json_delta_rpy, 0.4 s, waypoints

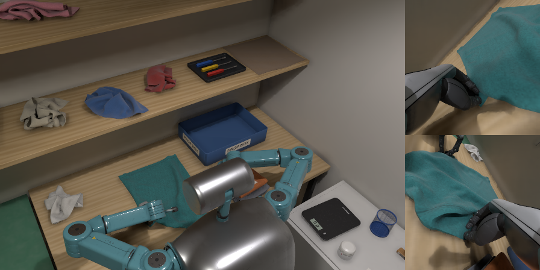R 472 -198 16, 0 0 -100, 71 71 0, 6, tips 15 36 124, 21 57 125, 4 57 125. L 447 119 17, 0 0 -100, -100 -3 0, 6, tips 15 -36 124, 21 -57 126, 4 -57 125. Base. Camera -444 472 1311, 63 -43 -65, -53 -84 4

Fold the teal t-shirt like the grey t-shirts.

{"right": {"position": {"x": -6.8, "y": -2.6, "z": -2.2}, "rotation": {"roll": 0.1, "pitch": 0.2, "yaw": -4.6}, "grip": 0.07, "thumb": {"thumb_x": -0.8, "thumb_y": -1.0, "thumb_z": 0.0}, "index": {"index_x": 0.2, "index_y": 0.4, "index_z": 0.1}, "middle": {"middle_x": 0.0, "middle_y": 0.2, "middle_z": 0.1}}, "left": {"position": {"x": -1.8, "y": 15.4, "z": -2.0}, "rotation": {"roll": 0.4, "pitch": -0.1, "yaw": -6.3}, "grip": 0.07, "thumb": {"thumb_x": -0.9, "thumb_y": 0.0, "thumb_z": 0.0}, "index": {"index_x": 0.5, "index_y": 0.1, "index_z": -0.4}, "middle": {"middle_x": 0.0, "middle_y": -0.4, "middle_z": 0.3}}, "base": {"forward": -0.1, "left": 0.1, "turn_left": 0.0}}
